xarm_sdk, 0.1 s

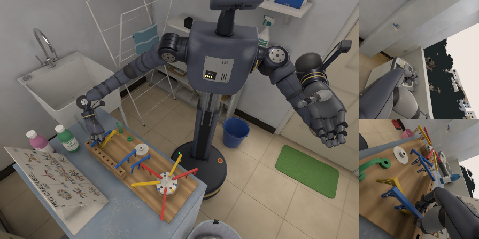R 358 -581 92, 32 -17 -93, 44 90 -1, 7, tips 15 36 124, 23 58 125, 6 58 125, -10 40 64, -21 39 57. L 516 246 656, 85 -52 4, -50 -80 34, 96, tips 15 12 123, 21 -106 124, 4 -106 125, -13 -107 122, -28 -104 102. Base. Camera 877 -25 1003, -64 -12 -76, -21 98 2
right.set_servo_cartesian([358.0, -581.0, 92.2, -179.2, 21.2, 154.1])
right.set_gripper_position(61)
right.move_thumb(15.4, 35.8, 123.8)
right.move_index(23.4, 57.6, 125.3)
right.move_middle(6.3, 57.6, 125.0)
right.move_ring(-10.2, 40.5, 63.8)
right.move_little(-21.4, 39.0, 57.5)
left.set_servo_cartesian([515.6, 246.3, 656.4, 83.9, -70.3, 64.5])
left.set_gripper_position(850)
left.move_thumb(15.0, 12.0, 123.1)
left.move_index(21.1, -105.6, 124.2)
left.move_middle(4.0, -106.2, 125.3)
left.move_ring(-12.6, -106.9, 121.5)
left.move_little(-28.2, -104.4, 102.2)
base.move(0.0, 0.0, 0.0)

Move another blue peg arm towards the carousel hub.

right.set_servo_cartesian([357.5, -580.1, 111.9, -179.3, 20.6, 154.1])
right.set_gripper_position(0)
right.move_thumb(17.3, 56.9, 115.1)
right.move_index(21.9, 47.9, 121.8)
right.move_middle(6.0, 46.9, 120.4)
right.move_ring(-10.2, 40.5, 60.8)
right.move_little(-20.4, 40.0, 54.5)
left.set_servo_cartesian([515.5, 246.6, 656.5, 83.8, -70.3, 64.5])
base.move(0.1, 0.0, 0.0)
